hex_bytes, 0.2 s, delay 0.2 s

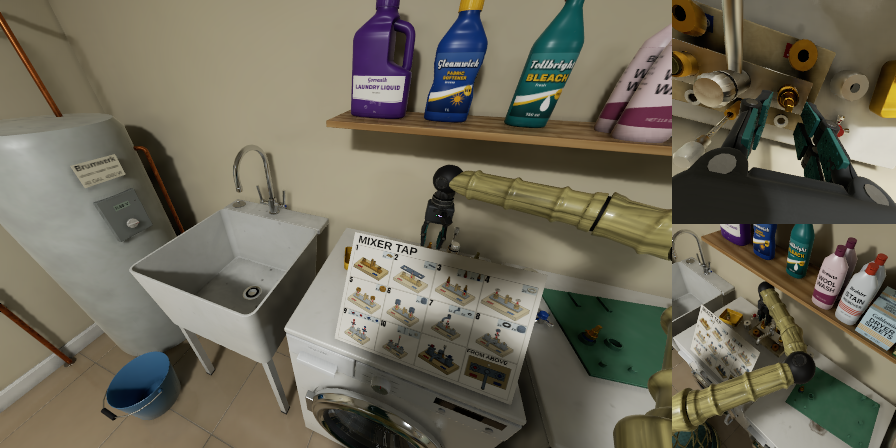R 341 515 664, 0 100 0, -93 0 36, 40. Base. Camera 1477, 0 56 83, 100 0 0

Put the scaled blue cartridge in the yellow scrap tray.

8996C9720800800800A3F7FF8007FD
